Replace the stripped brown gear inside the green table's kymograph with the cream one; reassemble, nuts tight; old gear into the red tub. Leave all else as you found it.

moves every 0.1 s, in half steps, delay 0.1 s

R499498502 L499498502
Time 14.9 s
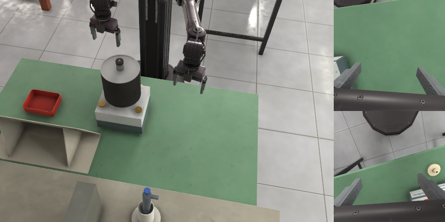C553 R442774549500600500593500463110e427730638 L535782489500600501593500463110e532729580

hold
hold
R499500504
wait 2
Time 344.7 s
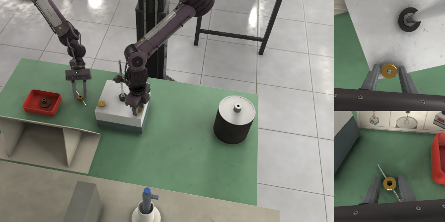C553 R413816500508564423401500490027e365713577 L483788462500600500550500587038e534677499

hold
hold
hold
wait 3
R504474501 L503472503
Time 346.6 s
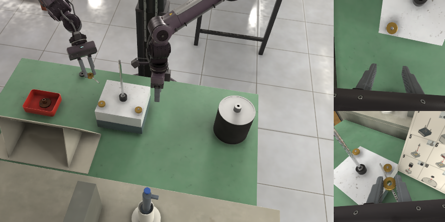C553 R436759486536564432411500454023e357689581 L506766464500598479502521598050e566664505

R549406477500478500500e506466460 L560502507486466507500
R548406475500480500500e508470457 L560500507485466508500
R545406476500480500500 L559500509486468509500
R548406478500478500500 L559500509485468511500
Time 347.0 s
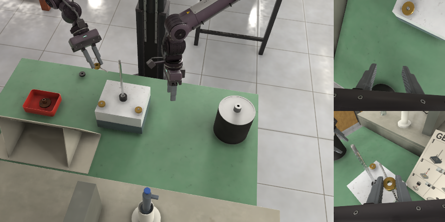C553 R445741480545563437419500441023e358683575 L517766465500595470479529593050e577665509

R551406484500478500500 L560500507485468511500e562526541
R558410492500478500500 L560500507485468511500e561532545
R564414500500478500500 L559502509485468514500e556526549
R561426506500480500500 L559500509485470514500
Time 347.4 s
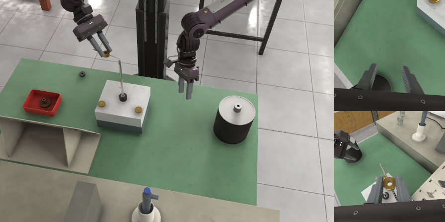C553 R457721477555564446430500428023e361676565 L531767466500592460454536581050e591670519

R555442510500482500500 L557498507485470514500
R536478507498488499500 L557500507484470515500e552534569
R515510505 L557500507486470517500
R503514503 L557500510486470517500
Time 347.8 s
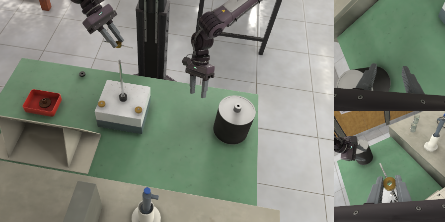C553 R467713478561564453439500421023e366672557 L546767467500586449429536561050e607678538

R497506503500500500500 L556498509484472518500
L556498509484472518500
L557498507486472519500
L556498509484474521500
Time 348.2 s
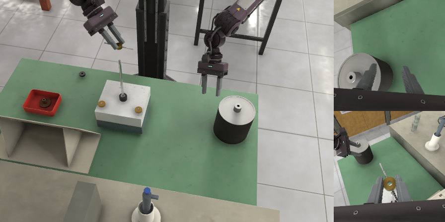C553 R467714478561564453439500421023e366672557 L557767468501580441415532542050e613681552

L556498509484474521500
L557498507484474521500
L557500507485476524500
L556498509485476524500
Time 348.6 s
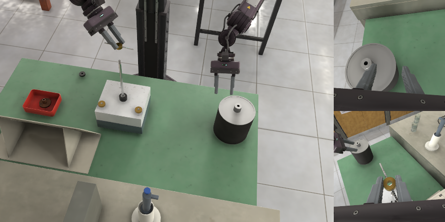C553 R467714478561564453439500421023e366672557 L571767469500573432404519520050e616684569

L556498506485476524500e498492538
L551506496486480522500e499486510
L543512484488484516500e503486484
L524514476494490510500e503492463
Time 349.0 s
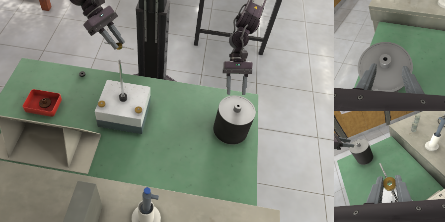C553 R467714478561564453439500421023e366672557 L583769469500566425400503503050e616682579

L507514474
L500506484
hold
hold
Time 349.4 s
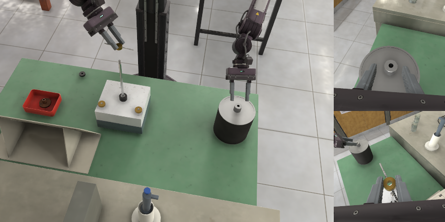C553 R467714477561564453439500421023e366672557 L585771464500565424400500500050e616681572

hold
hold
hold
R496500502 L494498500
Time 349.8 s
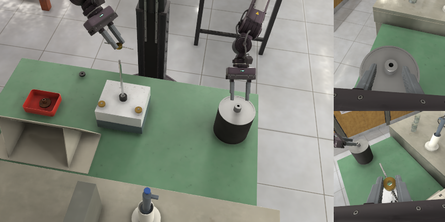C553 R467714478561564453439500421023e366672557 L585771464500565424400500500050e616681572

R495500503
hold
L497498503
hold
hold
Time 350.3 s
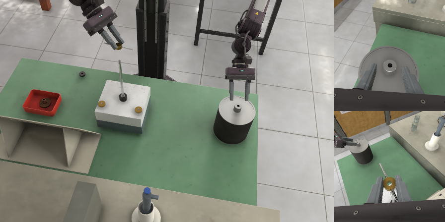C553 R467714478561564453439500421023e366673558 L585771464500565424400500500050e616681572

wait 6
R499498504
hold
hold
R497498503
R497500503
R497518503500494500500
R497540503500490500500
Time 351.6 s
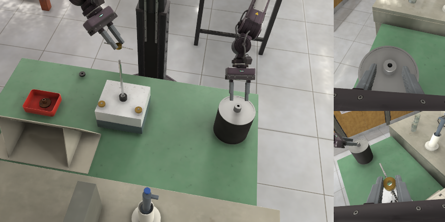C553 R467714478561564453439500421023e365673558 L585771464500565424400500500050e616681572

R497550500498488499500
R497552500500486500500
R497542503500490500500e505510494
R499528504500494500500
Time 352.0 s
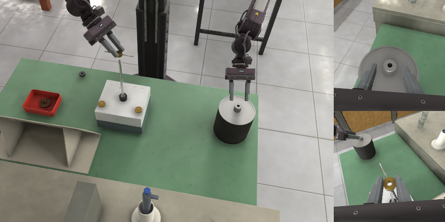C553 R467726478565564459447500415023e366677557 L585771464500565424400500500050e616681572

R497518503500496500500
R499514504
R497510503
R497508503
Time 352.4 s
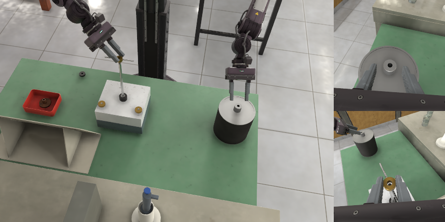C553 R467730478566564461449500414023e366678557 L585771464500565424400500500050e616681572

hold
hold
hold
R500504503
R499510502
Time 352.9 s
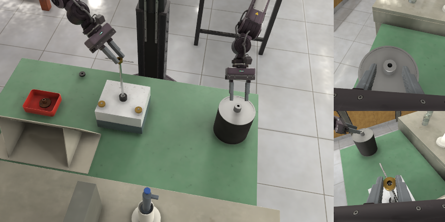C553 R467731478566564461449500414023e366679557 L585771464500565424400500500050e616681572

R497512503
R497510503
R497510503
R497510503
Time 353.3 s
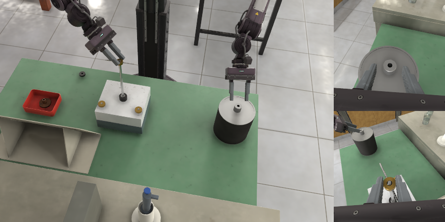C553 R467734478566564461449500414023e366680557 L585771464500565424400500500050e616681572

hold
hold
hold
R499518502
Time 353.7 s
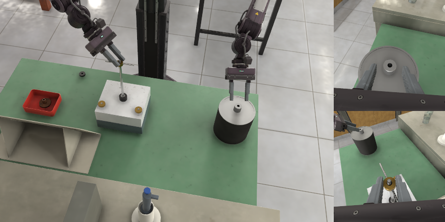C553 R467735478566564461449500414023e366681556 L585771464500565424400500500050e616681572

R499538502
R497556503
R497570503
R497582503
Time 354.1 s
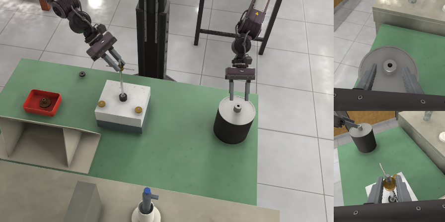C553 R467743478566564461449500414023e366684556 L585771464500565424400500500050e616681572

R499586502
R500588503e515532486
R497586503
R497580503
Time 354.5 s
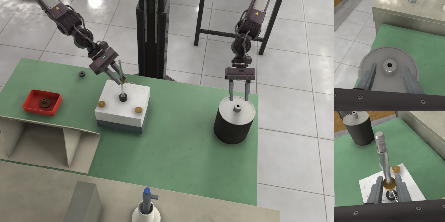C553 R467762478566564461449500414023e369692554 L585771464500565424400500500050e616681572

R497570503
R497550503
R497532503
R499520504
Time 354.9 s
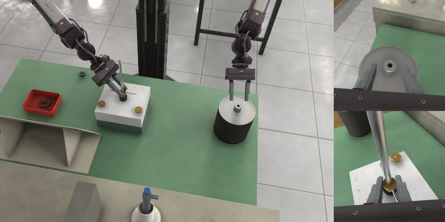C553 R467778478566564461449500414023e372699552 L585771464500565424400500500050e616681572

R500514503
R499508502
R497502503501500498500
hold
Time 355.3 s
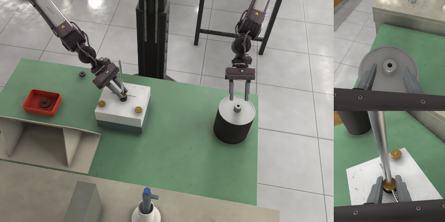C553 R467781478566564461449500414023e373701552 L585771464500565424400500500050e616681572

hold
L498508493
L498518485499500502500
L497522482
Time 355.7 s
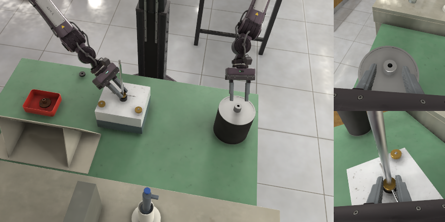C553 R467781478567563461449501414023e373701552 L585772464500565424400500500050e616681570

L498522485
L498516487
L499510492
L498504496
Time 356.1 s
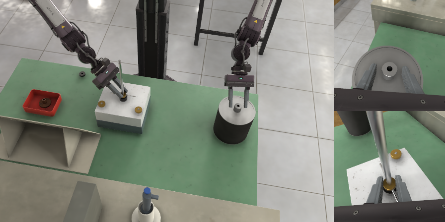C553 R467781478567563461449501414023e373701552 L584777459500564423400499500050e615682563

hold
hold
R497502503500500500521 L499498504500498500460
L499498504500498500460
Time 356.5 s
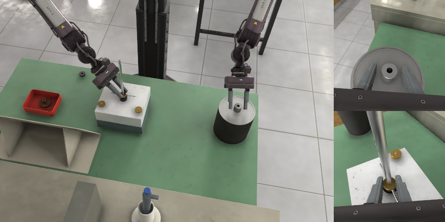C553 R467781478567563461449501414023e372701552 L584778459500564423400499500050e615683562

L499498502500500500460
L499498502
L499498502498500499460
hold
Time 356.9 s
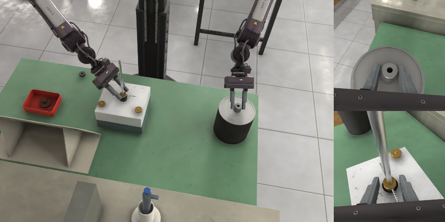C553 R467782478567564461449501414044e373701552 L584778459500564423400499499029e615683562

hold
R499498502
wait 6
L499496504
hold
hold
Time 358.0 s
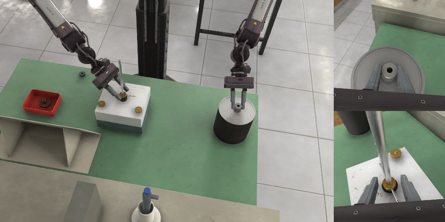C553 R467782478567564461449501414044e373701552 L584778459501564423400500499029e615683562

R480484514 L497472503
R459470526500500500494 L493444505500502500500
R444462536500500503500 L470418503497506500500
R434466546502498507500 L450408509497510500500
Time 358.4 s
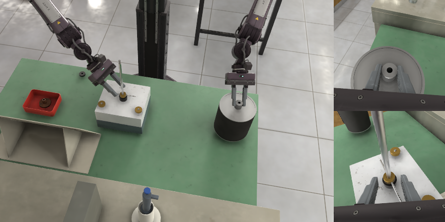C553 R461778481566564461449501414044e369698556 L584771459500565424400500500029e616682566

R430490559505496515500 L433410510497514500500
R432518569509494526500 L423418507497516500500
R435536571511492533500 L418424509497516500500
R435540571511492533500e490478518 L418422509497516500500
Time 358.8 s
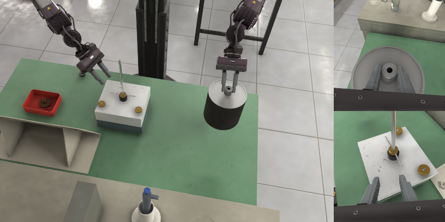C553 R445779497555577468453497412038e361690569 L566751462491565424401500512029e616681573

R436542574512492532500 L419422511497518500500
R436542574514490533500 L417420510497518500500
R436540574514490533500 L417420513497516500500
R436540574514490533500 L417422513497516500500
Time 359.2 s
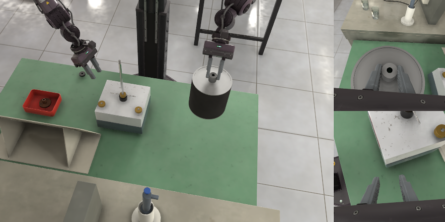C553 R433787511538590478459495409038e359688572 L551737464482565426403500523029e616681571

R436540574514490533500 L417422510499516502500
R436538574515490532500 L417422510499516502500
R436538574516490533500 L419422511497518500500
R438540571515490532500 L419422511497518500500
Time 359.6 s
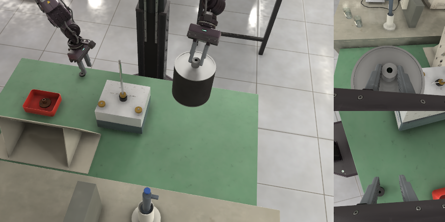C553 R418796527516598491467496406038e358688575 L533720466473565429406500535029e614680559

R453550557512492523500e508508478 L417422513497516500500
R467556538508496515500e512514471 L417422513497516500500
R483548520505498510500e511520475 L419422511499516502500e464456429
R495534509 L420424513499516502500
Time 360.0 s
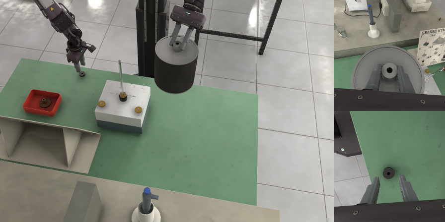C553 R409808538500600500472500404038e360691570 L512702469463565434413499549029e607672538

R500516503 L419426514497518500500
L415432516497518500500
L409442516496516502500
L402454518499516502500
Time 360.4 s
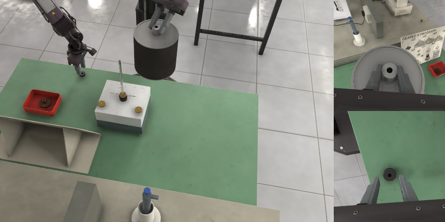C553 R409810538499600500472500404038e361692569 L496689472455564438419500558029e598664528

L398468517499518502500
L398482517499518502500e430470452
L409496516499514502500e436476460
L426504515499512502500e445488468
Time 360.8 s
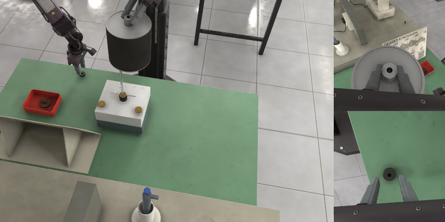C553 R409810538500600500472500404038e361692569 L470684476447564445428500569029e579654514

L460516510e469502481
L488522505
L503512503
hold
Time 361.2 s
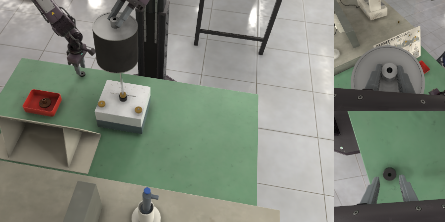C553 R409811538500600500472500404038e361692569 L464688477445564446430500571029e575655512

hold
hold
hold
hold
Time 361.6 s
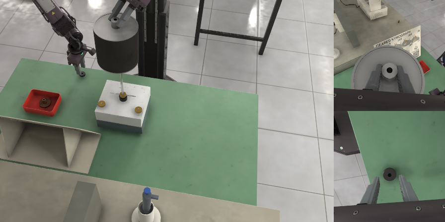C553 R409810538500600500472500404038e361692569 L464688477445564446430500571029e575655512

L505496504
R504498501 L507496504
hold
hold
hold
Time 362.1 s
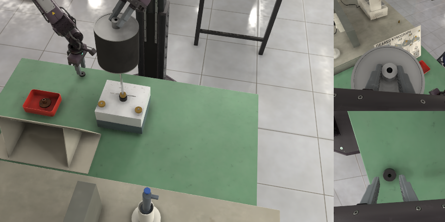C553 R409810538500600500472500404038e361692569 L465688476445564446430500571029e575655512

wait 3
L502502504500502497500
L502508504502502494500
L502510504
L502510504
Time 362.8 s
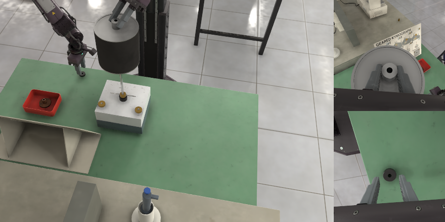C553 R409810538500600500472500404038e361692569 L465690477446566447431501572029e574655511

L503510503
L503506503
hold
hold
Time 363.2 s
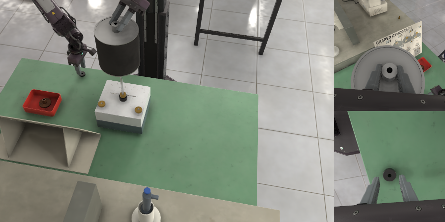C553 R409810538500600500472500404038e361692569 L464693477446566447430501572029e574656511

hold
hold
L505502504
L505508504
L503510503
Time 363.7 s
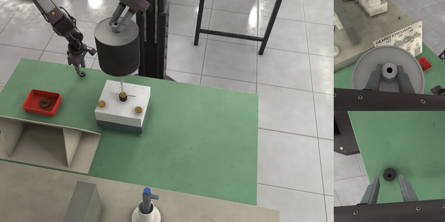C553 R409810538500600500472500404038e361692569 L465694477447566447430501572029e574656511

L503508503
L502506504
L502510504
L503512503
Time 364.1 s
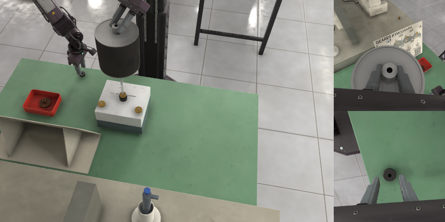C553 R409810538500600500472500404038e361692569 L465695477446565447430501572029e575657511

hold
hold
hold
L502506501
L502500501
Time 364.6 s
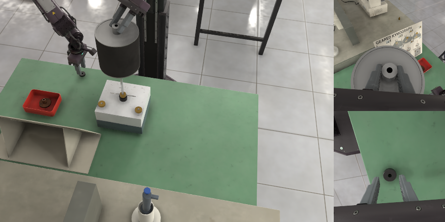C553 R409810538500600500472500404038e361692569 L465695477446565447430501572029e575658511

L502494501
R502498501 L502490504
hold
L503490505
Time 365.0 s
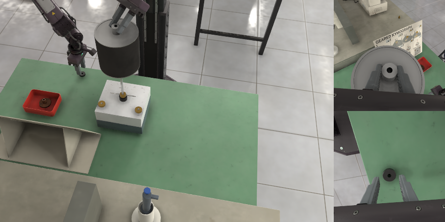C553 R409811538500600500472500404038e361692569 L464695476446566448431501572029e574657510

hold
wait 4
L503496503
L503498503
L502504504
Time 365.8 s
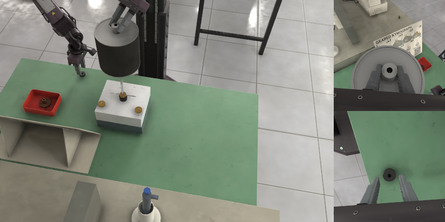C553 R409810538500600500472500404038e361692569 L464694477446566447430501572029e574657511

L502508504
L503508503
L503510503
L502512501
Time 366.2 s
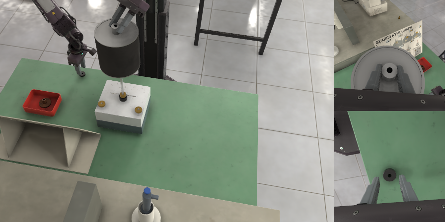C553 R409810538500600500472500404038e361692569 L464695477446565447430501572029e575657510

hold
hold
hold
L505506504
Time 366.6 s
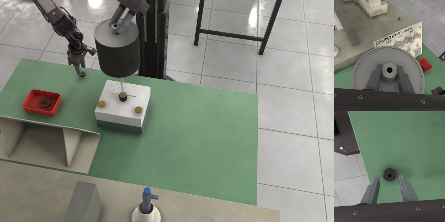C553 R409810538500600500472500404038e361692569 L464695477446565446430501572029e575658510

L506500502
L506494502
L505490504
hold
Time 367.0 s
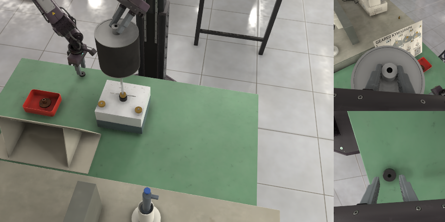C553 R409811538500600500472500404038e361692569 L465695476446566448430500572028e575658510

L502490504
hold
hold
hold
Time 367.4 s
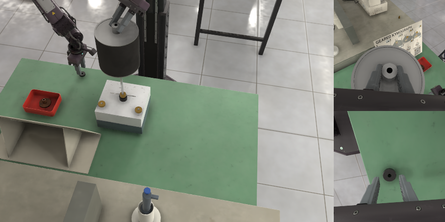C553 R409810538500600500472500404038e361692569 L464694477446566448431501572027e574657510

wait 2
L505498504
L506500502
L506502502
L505506504
L503508503
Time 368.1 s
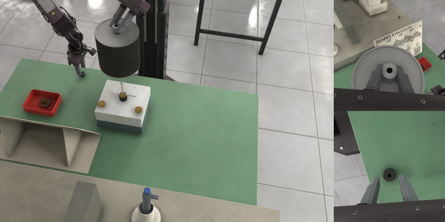C553 R409810538500600500472500404038e361692569 L465695477446566448430500572027e575658511

L503510503
L503512503
hold
L503512500
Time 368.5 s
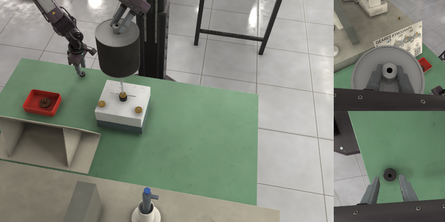C553 R409810538500600500472500404038e361692569 L465695477446565447430501572027e575658511

hold
hold
L503506503
L502500504
L502494504
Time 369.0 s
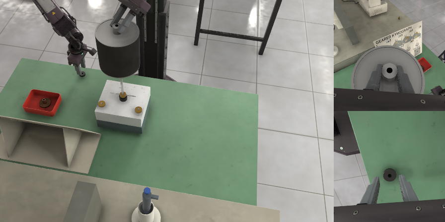C553 R409811538500600500472500404038e361692569 L465695477446565447430500572027e576658511

L503490505
hold
L503490505
hold
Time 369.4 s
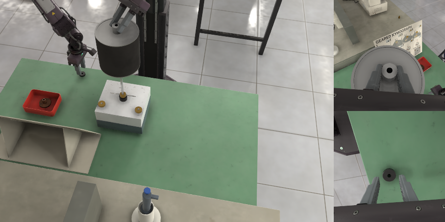C553 R409810538500600500472500404038e361692569 L465694477446566448430501572027e575657511

hold
hold
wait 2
L503502505e502498501
L503508505e503502500
